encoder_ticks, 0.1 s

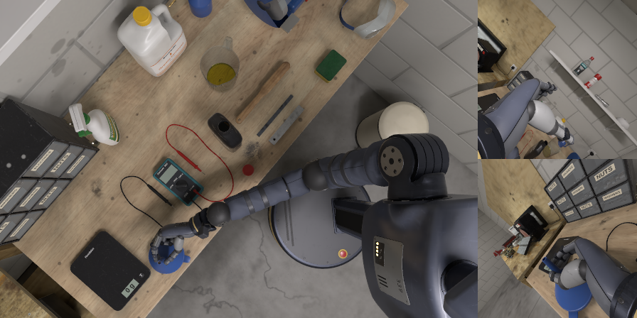R joints 18 -1 -18 73 31 -15 52, 672 -1 115, 45 85 -27, 88 -47 1, 14, tips 15 31 124, 23 59 125, 7 60 125, -10 41 58, -21 40 53. L joints 87 51 -28 137 -105 63 -50, 360 53 689, 6 -99 -8, -100 -6 -7, 96, tips 15 12 123, 21 -106 124, 4 -106 125, -13 -107 122, -28 -104 102. Torso joints 874. Camera 436 -205 1198, -2 -7 -100, -100 8 1
2258,2034,1848,2878,2403,1880,2643,14,15,31,124,23,59,125,7,60,125,-10,41,58,-21,40,53,3043,2626,1726,3608,857,2766,1479,96,15,12,123,21,-106,124,4,-106,125,-13,-107,122,-28,-104,102,874

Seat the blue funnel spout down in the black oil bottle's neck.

2218,2054,1874,3013,2380,1829,2642,0,16,38,122,23,56,124,7,58,124,-10,42,58,-21,41,52,3044,2624,1725,3608,856,2767,1480,96,15,12,123,21,-106,124,4,-106,125,-13,-107,122,-28,-104,102,874
